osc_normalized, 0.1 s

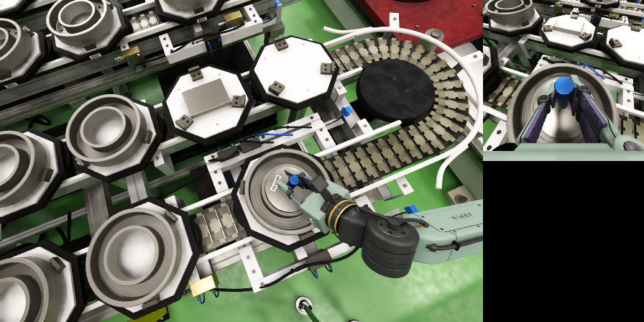R 483 517 1022, 34 69 -64, 90 -44 1, 20. Camera 323 542 1575, 28 17 -94, 39 -92 -5

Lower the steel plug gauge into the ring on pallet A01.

[0.005, 0.002, -0.067, 0.000, 0.000, 0.000, 1.00]
